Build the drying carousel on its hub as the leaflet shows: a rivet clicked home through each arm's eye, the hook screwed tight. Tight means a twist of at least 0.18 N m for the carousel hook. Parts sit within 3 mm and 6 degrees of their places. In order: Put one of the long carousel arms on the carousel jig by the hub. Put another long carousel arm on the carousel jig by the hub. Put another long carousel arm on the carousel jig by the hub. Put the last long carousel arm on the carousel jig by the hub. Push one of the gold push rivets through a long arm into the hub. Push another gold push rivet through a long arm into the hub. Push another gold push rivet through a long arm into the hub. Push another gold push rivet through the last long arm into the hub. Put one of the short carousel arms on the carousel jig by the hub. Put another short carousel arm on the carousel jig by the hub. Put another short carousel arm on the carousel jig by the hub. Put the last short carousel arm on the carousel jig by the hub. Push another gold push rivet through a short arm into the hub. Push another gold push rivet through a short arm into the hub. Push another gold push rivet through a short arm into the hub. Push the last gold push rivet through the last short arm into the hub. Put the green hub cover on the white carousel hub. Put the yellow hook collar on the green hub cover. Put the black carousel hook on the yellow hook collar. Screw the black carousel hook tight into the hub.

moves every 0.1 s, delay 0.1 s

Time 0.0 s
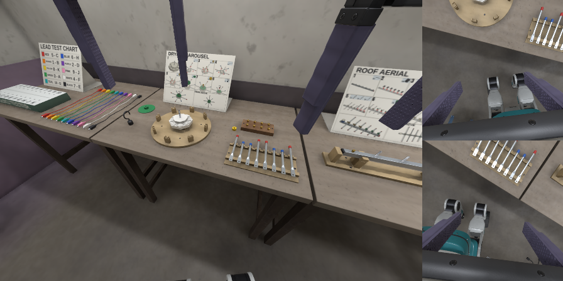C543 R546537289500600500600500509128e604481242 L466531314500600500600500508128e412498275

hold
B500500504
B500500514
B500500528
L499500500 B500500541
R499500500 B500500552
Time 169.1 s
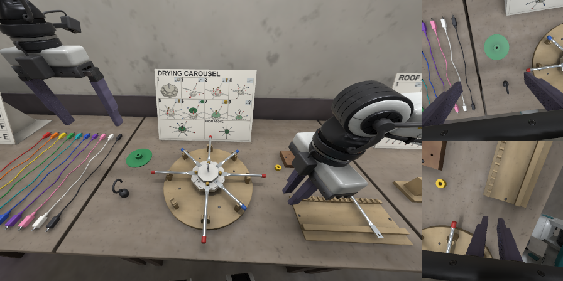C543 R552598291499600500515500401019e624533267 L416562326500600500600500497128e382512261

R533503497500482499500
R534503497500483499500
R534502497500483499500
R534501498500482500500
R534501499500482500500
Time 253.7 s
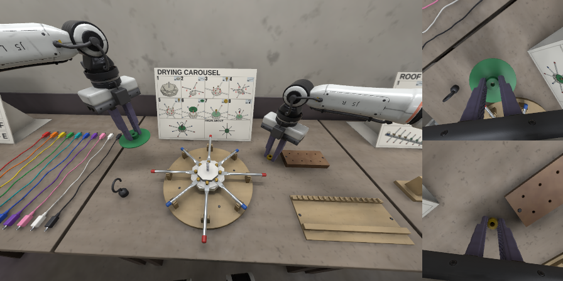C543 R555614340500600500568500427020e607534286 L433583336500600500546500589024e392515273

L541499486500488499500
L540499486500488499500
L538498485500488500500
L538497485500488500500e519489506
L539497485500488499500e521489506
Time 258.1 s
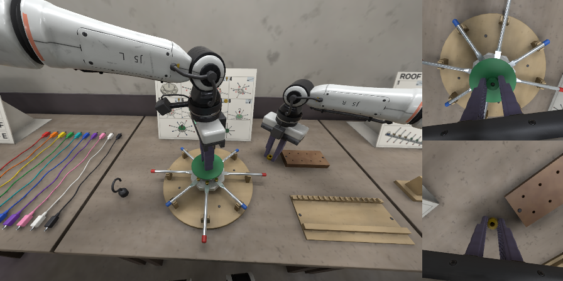C543 R555614340500600500569500427020e607534286 L494591313500600500469500595024e427505284

L500505499
L500506499
L499506500
L500506500
L500506500
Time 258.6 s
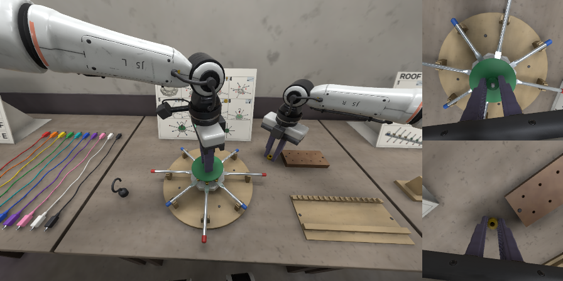C543 R555614340500600500569500427020e607534286 L494594313500600500468500595024e427506285

L500505500
L500505500
L500504500
L500504500
L500504500
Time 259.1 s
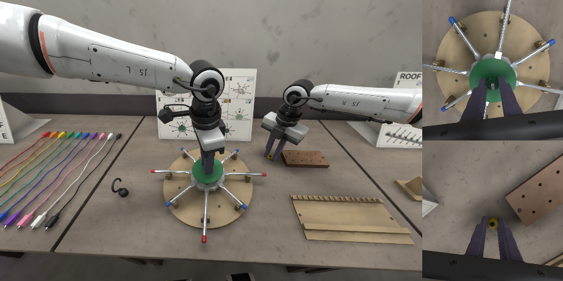C543 R555614340500600500569500427020e607534286 L494596313500600500468500595024e427507285

L500505500
L500505500
L500504500
L500500500
hold
hold
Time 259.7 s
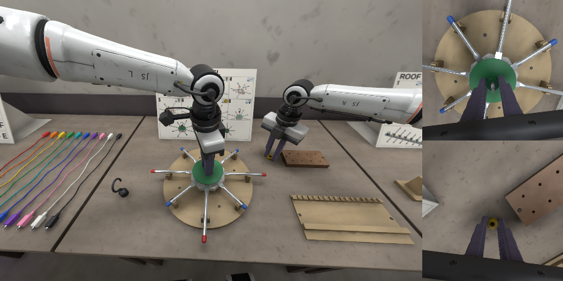C543 R555614340500600500569500427020e607534286 L494598313500600500469500595024e427508286

hold
hold
hold
L500500500500500500515
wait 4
L500500501
hold
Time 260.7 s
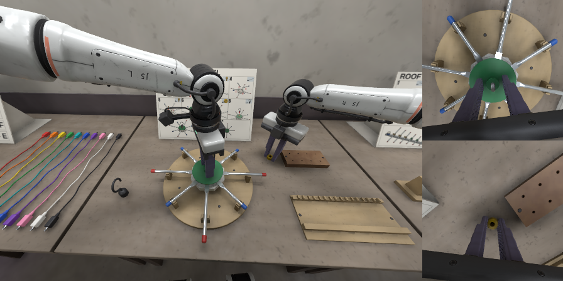C543 R555614340500600500569500427020e607534286 L494598313500600500469500595039e427508286

hold
L500492500
L500483500
L500477500
L500475500
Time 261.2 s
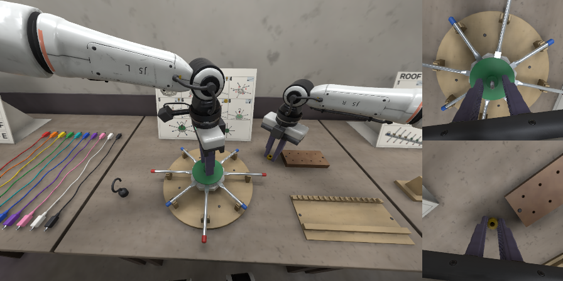C543 R555614340500600500569500427020e607534286 L494594313500600500468500595039e427507285

L497473500500497500500
R500499500 L492472499500494500504
R499492500 L482480497500490500500
R499484500 L472491494500486500500
R499479500 L466498493500485500500
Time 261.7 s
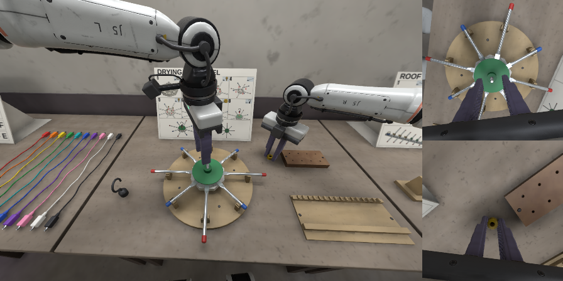C543 R555613340500600500569500427020e607534286 L490581313500600500460500592039e422501281

R500476500 L464501493499484500504e471493485
R500473500 L463503492499484500497
R499469500 L462503492500485501500
R495468498 L460503492500485501500
R490469495 L460503493499484500508
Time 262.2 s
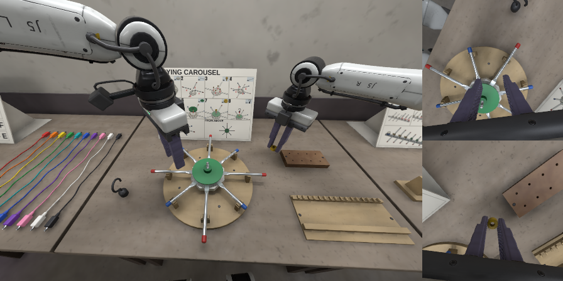C543 R555601340500600500568500427020e607529285 L472581309501600500437500578043e406498272

R482473492 L460502495499484500500
R475479490 L461501495500485501500e474501479
R469487487 L462501495500485501500e476501478
R465492484 L463502494500484501500e476504478
R462495483 L463503493499484501500e476510479
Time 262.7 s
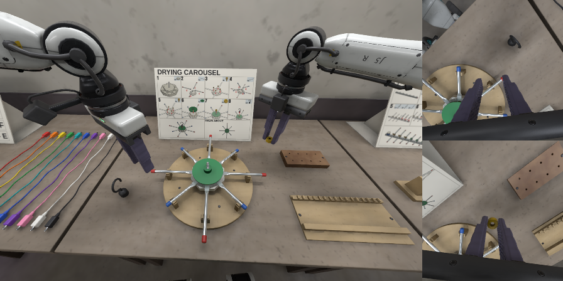C543 R544586335500600500568500427020e602523287 L449583305501600501416500554041e389500261

R461497484e480491510 L465502493500485500500e474517481
R463498485e479491510 L467503494500485500500e476517482
R465499485e479493509 L470504495500484501500e481516484
R466500486 L478510496499484501500e487515489
R466499487 L486516497499485501500e490515495
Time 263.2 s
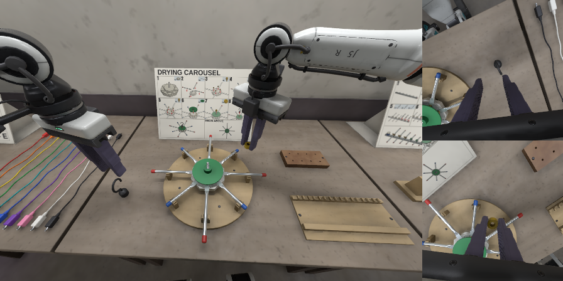C543 R524584326500600500568500427020e591519293 L430584302501600501403501526041e376508249

R466498487 L493519499500485501500e493514501
R467498487 L498518500500485500500
R469499487 L501513500500491500500
R472500487 L501507500
R474500489
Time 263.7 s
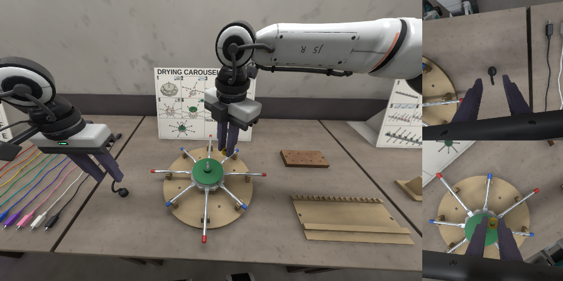C543 R506584318500600500568500427020e578516297 L427593301500600500400500500041e373514249

R476501491
R482505493
R489509495
R495508498
R498505500
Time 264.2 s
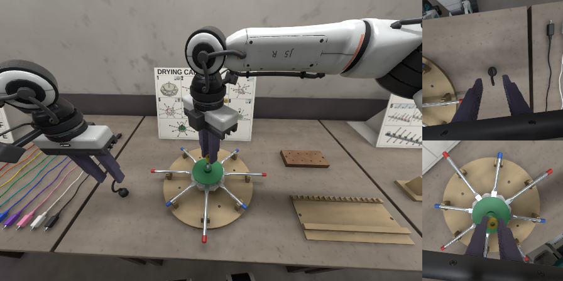C543 R495586314500600500568500427020e569516299 L427593301500600500400500501041e373514249

R500503501
hold
R500501500
hold
hold
hold
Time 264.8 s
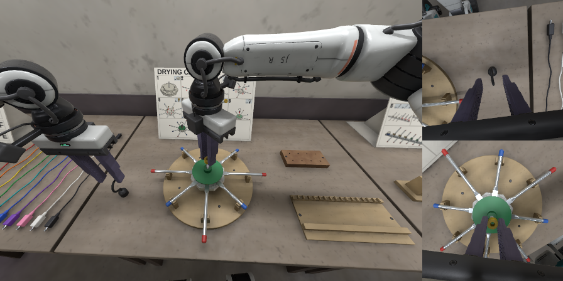C543 R494587314500600500568500427020e568517299 L427593301500600500400500501041e373514249

hold
R500500501
R499501501
hold
R500502500
R501503500
R501503500
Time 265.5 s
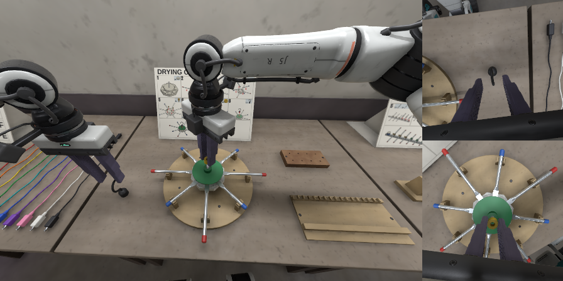C543 R494588314500600500569500427020e568517299 L427593301500600500400500501041e373514249

R500503501
R500503500
R500503500
R500503500
R500504500
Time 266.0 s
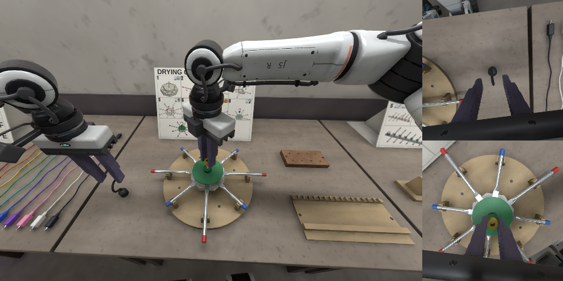C543 R494590314500600500568500427020e568518300 L427593301500600500400500501041e373514249

R500505500
R500506500
R500506499
R500505499
R501505499
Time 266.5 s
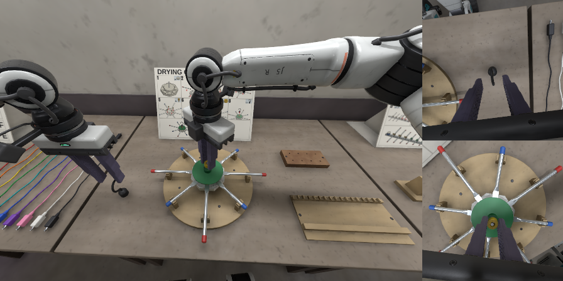C543 R494593314500600500569500427020e568519300 L427593301500600500400500501041e373514249

R501504500
R500504501
R500504501
R500503500
R500503500
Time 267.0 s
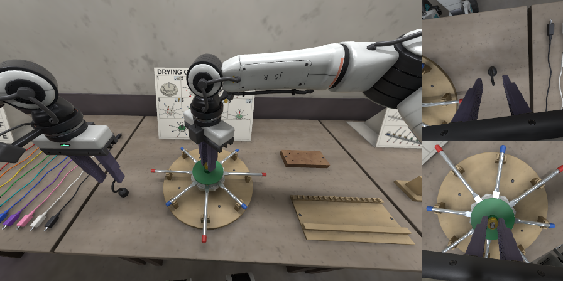C543 R494595314500600500569500427020e568520300 L427593301500600500400500501041e373514249

hold
R500500500
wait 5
R500500500500500500515
R500500500500500500513
hold
hold
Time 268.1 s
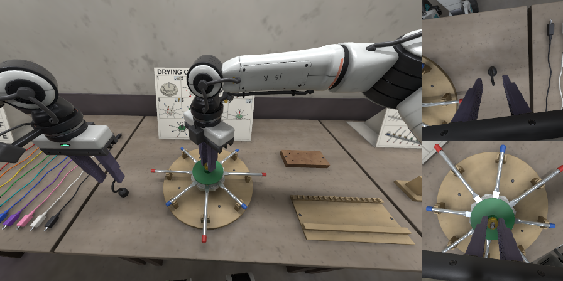C543 R494595314500600500569500427031e568521301 L427593301500600500400500501041e373514249

hold
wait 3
R499491500
R499481500
R500475501 L500503500
R503474501 L500507500500500500503
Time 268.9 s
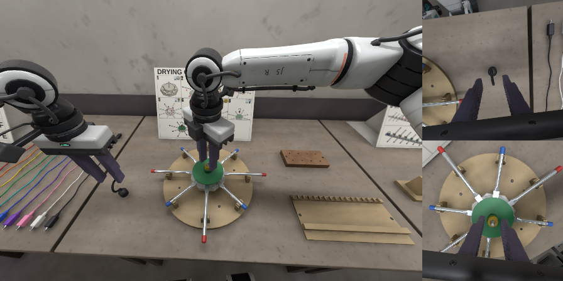C543 R494591314500600500568500427033e568519300 L427593301500600500400500501041e373514249

R513478500 L500510499
R525483500500500500506 L500512499e498508502
R534490499 L500513500
R539495499 L500514501500500500494
R542497500 L500515500
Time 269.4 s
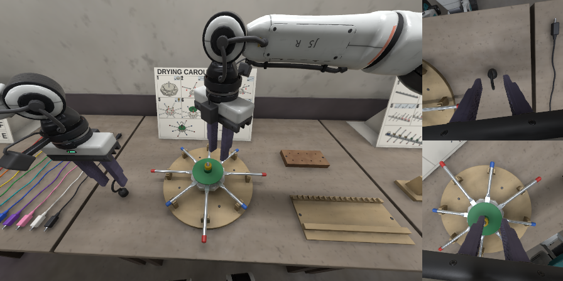C543 R504580314499600500569501427033e578515297 L427599301500600500400500501044e373517250

R543496501500500499503e537501485 L501516500500500500493
R544496500e536501482 L501517500e499510504
R544496498499500499504e536504480 L500516500
R545497499e535507479 L500514500
R547496500500500500503e534507477 L501511500
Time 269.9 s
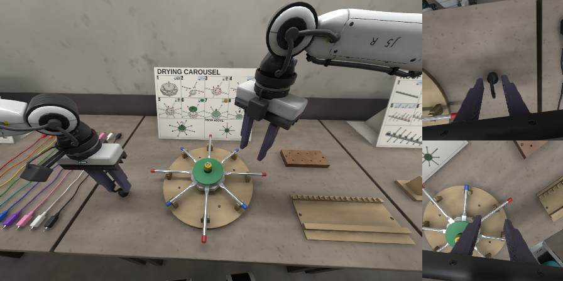C543 R527578314500600500569501427047e598517288 L427607301500600500400500501037e372521253

R545496500 L500510500e499506502
R542495500500500499503 L500508501e498508501
R538496499 L499506501500500500503
R535498498499500499504 L499504500
R532499499 L500502499
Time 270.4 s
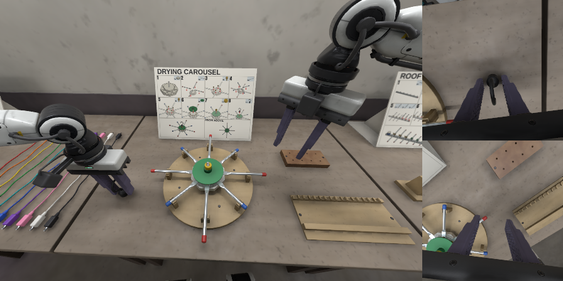C543 R551576314499600501569501427053e615521275 L427612301500600500400500501037e372523254

R528499501500500499503
R525498501 L500500500500500500503
R521498501 L500500500500500500495
R512499500
R504500500
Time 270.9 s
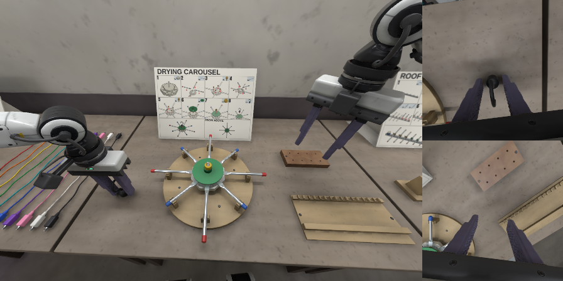C543 R566575314500600500569500427060e622526267 L427613301500600500400500501039e372524254

hold
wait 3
L500500500500500500464
hold
hold
hold
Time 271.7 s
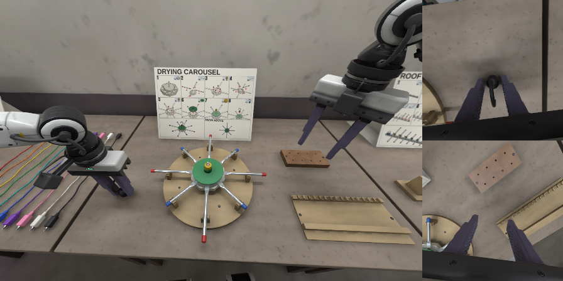C543 R567575314500600500569500427060e622526266 L427613301500600500400500501034e372524254

hold
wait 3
L500492500
L500484501
L500479501500498500500
L499477500500494500500
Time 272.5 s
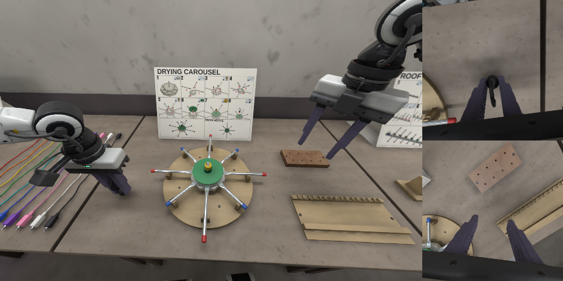C543 R567575314500600500569500427060e622526266 L427609301500600500400500501024e372523253

L500474500500489500500
L501473499500485500500
L502471500500483500500
L505470501500483500500
L512471503499483500500e510481506
